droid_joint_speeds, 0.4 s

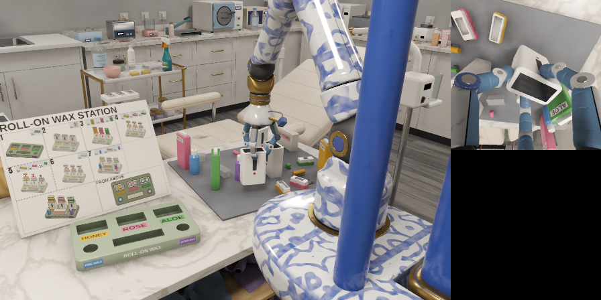R joints 8 30 -10 110 7 41 -85, 477 -121 141, -1 0 -100, 45 89 0, 43, tips 0 -28 146, 27 15 147, -27 15 146. Torso joints 584. Base. Camera -356 624 622, 73 -55 -39, -60 -80 1

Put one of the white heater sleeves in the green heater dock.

[-0.36, -0.13, -0.04, 0.18, 0.01, -0.05, 0.23, 0.80, 0.000, 0.000, 0.000, 0.000, 0.000, 0.000, 0.001, 0.004, 0.002, 0.000, 0.000, 0.000, 0.000]
